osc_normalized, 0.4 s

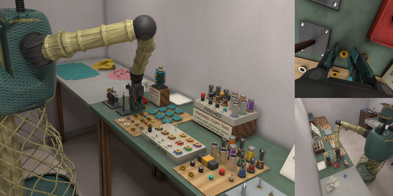R 615 -230 21, 0 0 -100, 100 0 0, 36. Base. Camera -321 -1737 819, 52 77 -38, 83 -55 2

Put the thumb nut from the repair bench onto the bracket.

[0.001, -0.002, -0.004, 0.000, 0.000, 0.000, 0.76, 0.000, 0.000, 0.000]
